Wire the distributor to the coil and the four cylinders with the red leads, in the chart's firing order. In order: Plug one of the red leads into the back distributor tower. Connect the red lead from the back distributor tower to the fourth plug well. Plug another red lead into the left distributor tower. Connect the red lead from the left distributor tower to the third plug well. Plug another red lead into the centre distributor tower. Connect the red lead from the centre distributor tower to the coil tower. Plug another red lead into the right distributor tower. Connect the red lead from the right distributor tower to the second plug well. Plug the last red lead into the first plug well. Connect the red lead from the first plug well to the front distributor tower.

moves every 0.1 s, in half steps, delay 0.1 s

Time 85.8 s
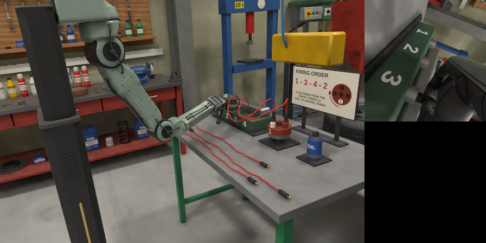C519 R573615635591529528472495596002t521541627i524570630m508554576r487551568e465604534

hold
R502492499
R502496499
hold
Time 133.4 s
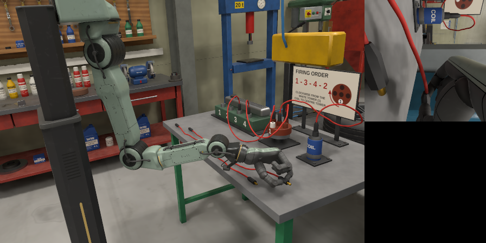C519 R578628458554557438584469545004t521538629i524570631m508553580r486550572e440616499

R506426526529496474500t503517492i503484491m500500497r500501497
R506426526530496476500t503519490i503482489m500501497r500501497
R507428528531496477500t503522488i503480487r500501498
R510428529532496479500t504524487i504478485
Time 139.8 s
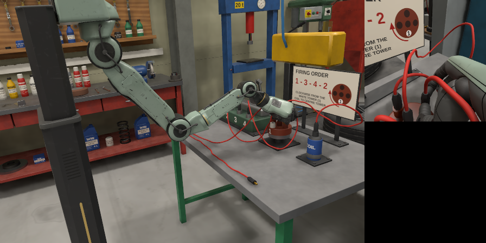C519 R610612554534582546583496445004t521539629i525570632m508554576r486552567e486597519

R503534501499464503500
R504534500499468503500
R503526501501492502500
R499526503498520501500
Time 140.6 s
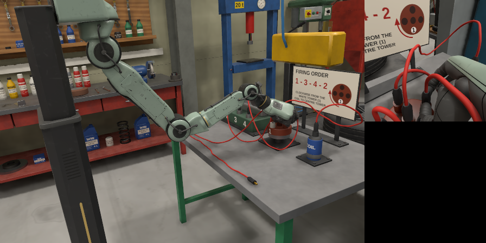C519 R610614554533582546584496446004t520539628i525570632m508554576r486552567e485598518

R503512498499480503500
R501500497
R501494497
R501492497
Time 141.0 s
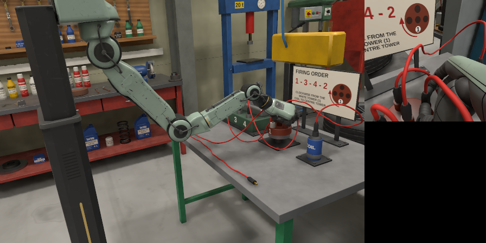C519 R610614554527583549589497455004t521539629i525570633m508554576r486552567e486597517

R501498497
R502504499
hold
hold
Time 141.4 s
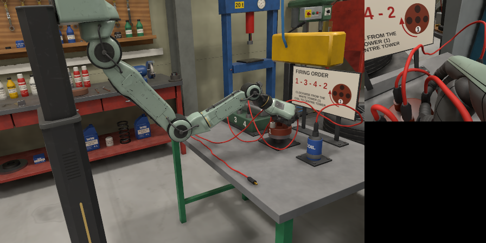C519 R610614554527583549589497455003t521539629i524570633m508554576r486552567e486597517

R502506499t505526485i505475482m500500501r500499501
Rt503513493i502488490m500499506r500498505
Rt502499498i499505496m500499510r500499506
Rt502493501i499511498m500501509r501497509
Rt502492502i499512499m500500508r500498508
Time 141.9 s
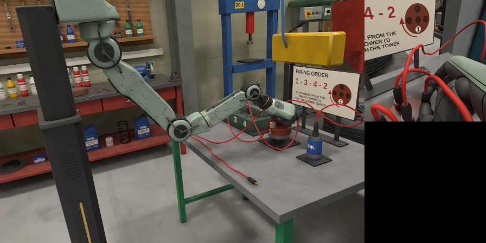C519 R610614554527583549589497455005t522538628i524572630m508552583r486550572e486597517

Rt501492502m500499504r500499506
Rt500497499i499503500m500499503
Rt500500499i500500501
R497490495i500499500
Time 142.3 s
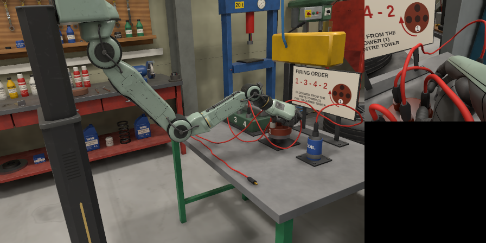C519 R610615554527583549589497455018t523530629i523582630m508552589r486549579e486597517

R491474484t500501500i500499500
R485456474i500499500
R480438465502498499500
R478422462503496498500
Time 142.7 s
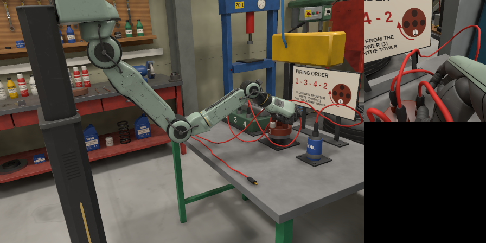C519 R607607550528583549589497455016t523532629i523581630m508552590r486549579e486598515

R478412462504494500500
R469410467506492499500
R457416470506492499500
R439434475506492499500
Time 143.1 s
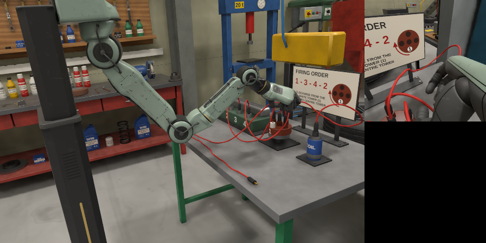C519 R601589542527580553591497458016t523532629i523581630m508552590r486549579e488597510

R422454478506492499500
R417472481506492499500
R425482483503494498500
R448490491503496501500
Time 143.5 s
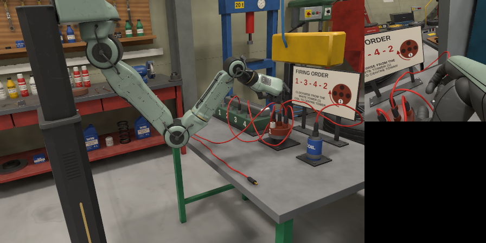C519 R585579537526577558593496463016t523532629i523581630m508552590r486549579e481602507

R477498497
R496502500501498502500
hold
hold
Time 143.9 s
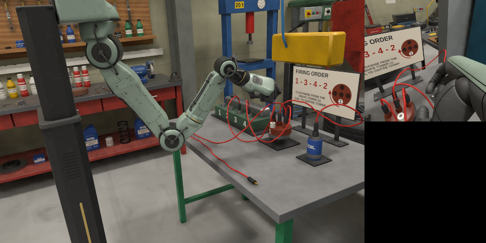C519 R580579536525577559593497464016t523532629i523581630m508552590r486549579e479603506

hold
hold
hold
hold
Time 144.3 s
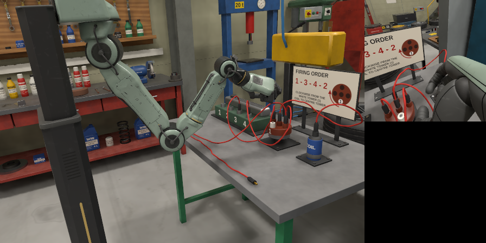C519 R580578536525577559593497464016t523532629i523581630m508552590r486549579e479603506

hold
hold
hold
hold
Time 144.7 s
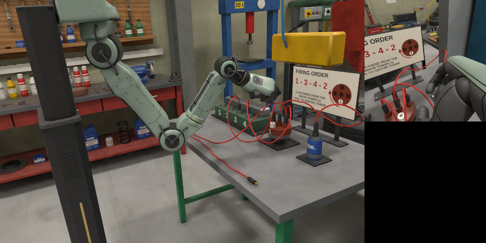C519 R580578536525577559593497464016t523532629i523581630m508552590r486549579e480603506

hold
hold
hold
hold
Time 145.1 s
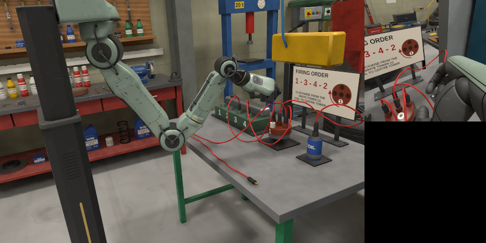C519 R580578536525577559593497464016t523532629i523581630m508552590r486549579e480603506

hold
hold
hold
R479500503502496499500t500497500i500503500
R454502508502492496500t499494500i499506500
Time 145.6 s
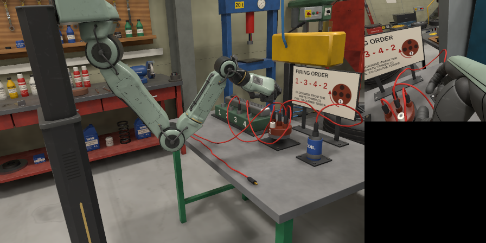C519 R580578537525577559593497464016t523532629i523581630m508552590r486549579e478603506

R430504520504488495500t499491501i499509501
R416506530507486496500t496490507i498510506
R410510541507484496500t496489512i498507510
R409516551507482496500t498489515i498511516
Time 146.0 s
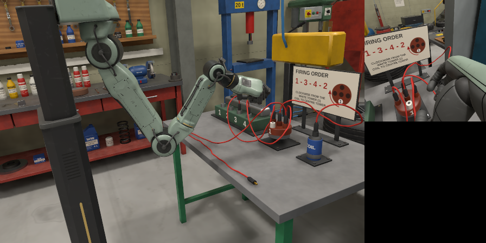C519 R564579542522574564596495472032t520521633i521592635m508552590r486549579e465610506

R415518561507480496500t500492512
R419518568505480497500
R424520572503482498500i500500501
R429522576502482499500
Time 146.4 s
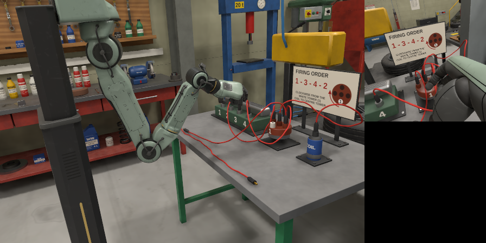C519 R545583556516570569599493485047t519511647i520601648m508552590r486549579e449614507

R435524579499482498500
R439524582497482499500
R441524585496482498500
R441524585495482499500
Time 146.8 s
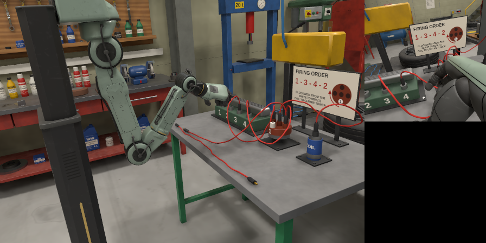C519 R530588573508571570600491498046t519512648i520601648m508552590r486549579e440616508

R441526585490482499500
R444528586487482498500
R445530588487482498500
R445532588485482497500
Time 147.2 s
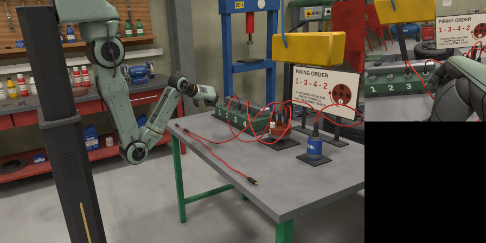C519 R517595592500577564599490512046t519512648i520601648m508552590r486549579e438616511

R446536587482482497500
R450540585482482497500
R453548583481482495500
R458556580478482494500
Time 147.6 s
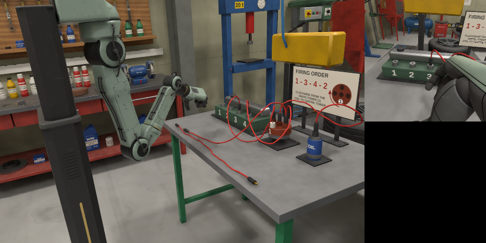C519 R505604611495585552596490527046t519512648i520601648m508552590r486549579e439615518

R468570567476482495500
R479582552478482494500
R489584532480484493500
R495576519483488494500
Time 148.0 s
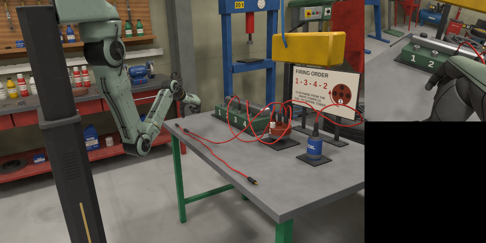C519 R499620624493593535591491541046t519512648i520601648m508552590r486549579e440614523

R499560510
R499544505
R498524501
R499508498500500500500
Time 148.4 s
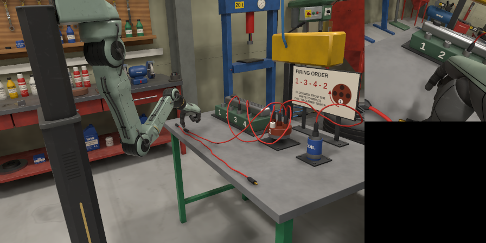C519 R498633626494595529589492545046t519512648i520601648m508552590r486549579e439614521

hold
hold
R503514501
R505526501500498500500
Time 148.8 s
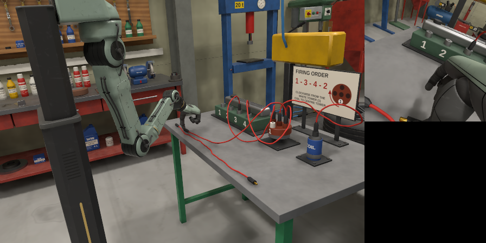C519 R498634626494595529589492545046t519512648i520601648m508552590r486549579e438614521

R517524506
R529516513
R530510515t498500500
R523504512
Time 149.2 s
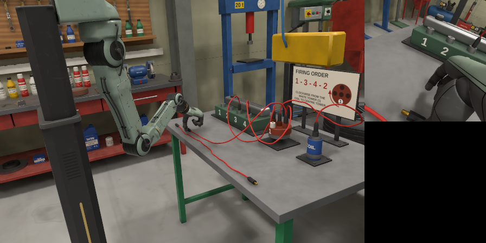C519 R503638628493595529588492546046t519511648i520601648m508552590r486549579e440614523

R513500506t500500499
Rt501500500
hold
hold
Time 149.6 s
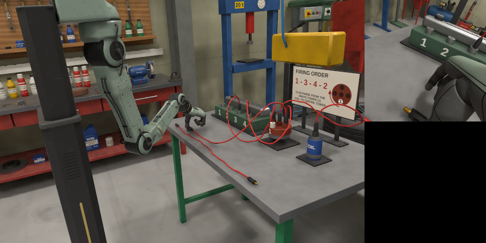C519 R505638629493595529588492546046t519511647i520601648m508552590r486549579e441613524

hold
hold
R496496498500504500500t500503496i500497494
R493492495500508500500t501507489i501493488
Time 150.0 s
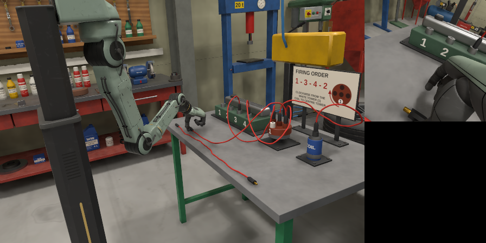C519 R504638629494595529589492545045t519512647i520599647m508552590r486549579e441613524

R489490493500510500500t502509484i502491484
R486488492500512500500t502509485i502491488
R486490492500514500500t502509491i502491494
R486496492500514500500t501510496i501491498
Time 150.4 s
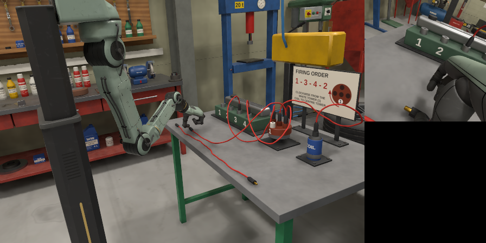C519 R501636627497595530593492535025t522525629i522585631m508552590r486549579e439614523

R489498493500514500500t500503499i500499499
R489500493500512500500t500509497i501492496m500500497r500500497
R489502493500510500500t500495500i500498500m500501500r500500501
R492504493500508500500t500498500m500500501r500500501
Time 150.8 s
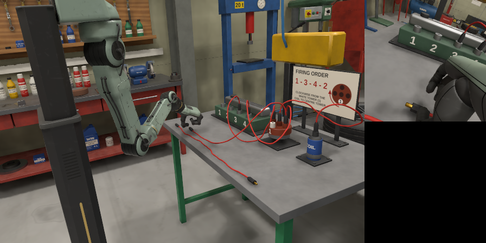C519 R499636625499595531596492527015t522532627i523579628m508553588r486549578e437614522

Rt500500501
Rt500503501
Rt500503500i500499500
Rt501508497i502491496m500500497r500500498
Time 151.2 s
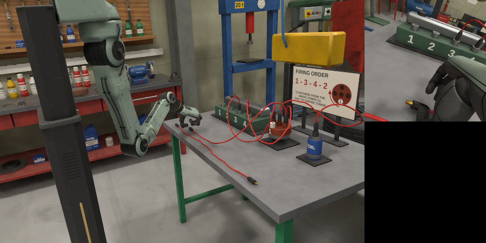C519 R499636625500595531596492526017t522531629i523581630m508552590r486549580e437614522

R500502500t500501500i500500501m500500499r500499500
R502520503500502500500i499502501m500500501
R504540507i499505502m500500502r500500501
R503542505500502500500m500500501
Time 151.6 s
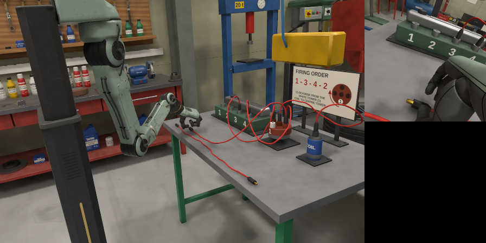C519 R499640626500595530596492525015t522532629i523580631m508552590r486548580e437614522

R501534502
R500518500
hold
R501510502
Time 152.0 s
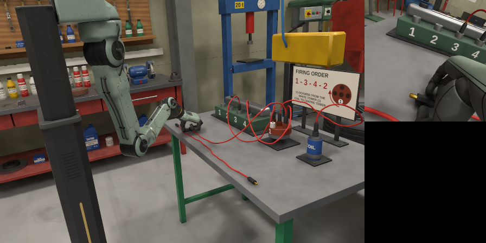C519 R499644626500595531597492525015t523532629i523580630m508552590r486548580e437614521

hold
Rt500502500i500498500
Rt500505500i501495500
hold
Ri501495500
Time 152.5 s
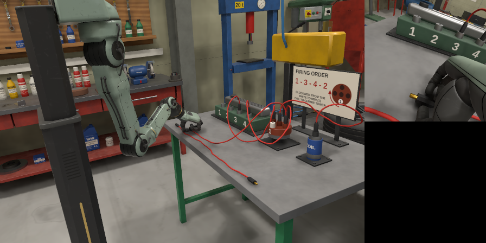C519 R499644626499595530597493525014t522532629i524577631m508552590r486548580e437614521

Ri500495500
Rt500499500i500495500
Ri500495500
Ri501495500
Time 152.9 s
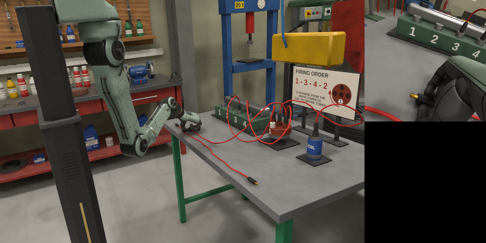C519 R499644626499595530597493525010t523533629i524572631m508552590r486548580e437614521

Ri501495500
Ri501495500
Rt500501500i500499500
Rt500512496i501491494m500500498r500500498
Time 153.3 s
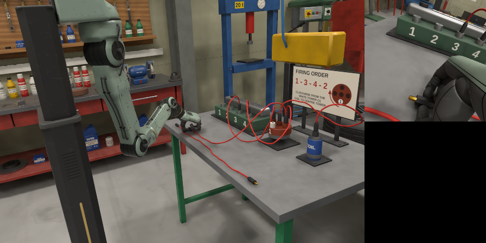C519 R500644626499595530597493525008t523532629i525567631m508552590r486548580e437614522

Rt502522491i504483488m500499496r500500496
Rt502528486i505477483
R503504501i505476484m500500496r500500496
R504488500502498496500m500500496r500500497
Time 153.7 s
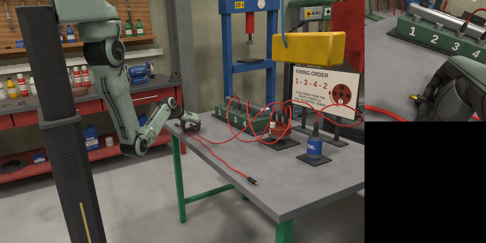C519 R499644626499595530597493525003t523537628i525566630m508551586r486548576e437614521

R507466500508492493500t502526487m500500496r500500497
R508448502514486487500t503524487i505476484m500500496r500501497
R507438500518480480500t503520489i504479487m500500496r500501497
R509436499521478476500t502516492i503482490m500500496r500501497
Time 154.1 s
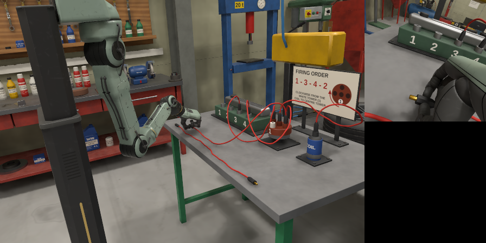C519 R501634627505592539593482533003t522537629i525567631m508552580r486549571e436615517

R510438501520478475500t502513493i503485492m500500496r500501497
R511442503517480474500t501516492i503482490m500501497r500501497
R514444504515482470500t502519490i504480487
R516446507514484469500t502521488i505478485m500502499r500502498
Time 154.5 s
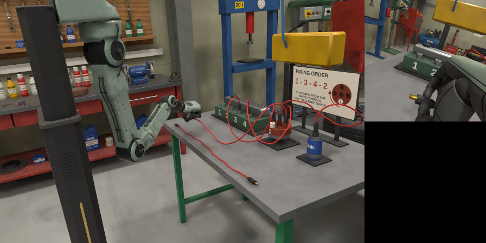C519 R504622628514585550582462542003t522537629i525567631m508552576r486550568e433616512

R518448508511484468500t503524487i505476484
R524452509508486465500t503526485i505474482r500501500
R528456512505488465500i506474482
R530460515503488466500
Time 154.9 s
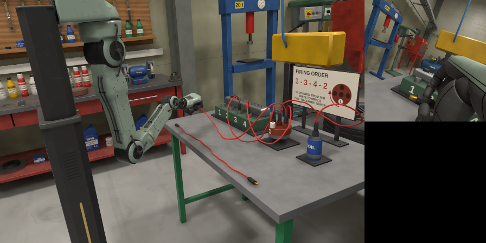C519 R510609630530575559562438548004t522537629i525566631m508554576r486552567e434616511

R532464516502488464500
R538468517499490463500
R539474519498492464500
R541480518493494465500
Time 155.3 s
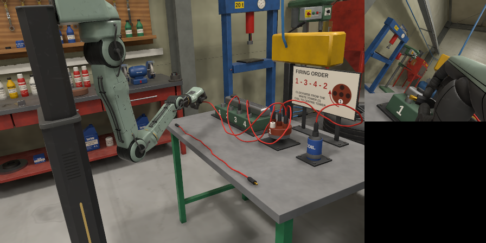C519 R517602634543566561542425552004t522538629i525567631m508554576r486552567e437615515

R542484520491494464500
R543486522491496464500
R543490522489496465500
R542494520485496467500
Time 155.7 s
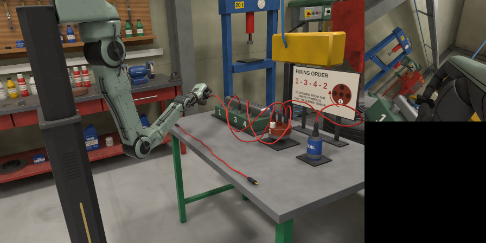C519 R528598639559556559515421560004t522538629i525567631m508554576r486552567e443614520

R542496520483498466500t503522488i505477485m500500499r500500499
R543498522483500466500t502518491i504481488
R541502523481500467500t502514493i503484491
R541502523479500468500t502512494i503486492
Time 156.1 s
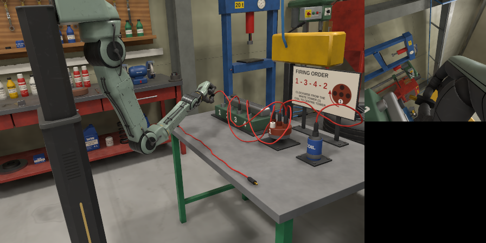C519 R537598643570548553498427568004t522537629i525567631m508554575r486552567e449612527

R540502521477502469500t502514493i503485491
R542502520477502472500t501514493m500500501
R540502521475504473500t501517491i504482489r500500501
R540500521473504474500t501514493i503485491
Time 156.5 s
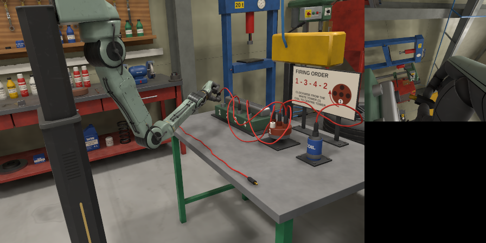C519 R547598647581539544484442580005t523537629i524567631m508554575r486552566e454608533

R538500522472504475500t501517491i504483489
R540502521472506475500t502519490i504480487
R539506519471506478500t502522488i504478485
R536512518470508480500t502524486i505476483
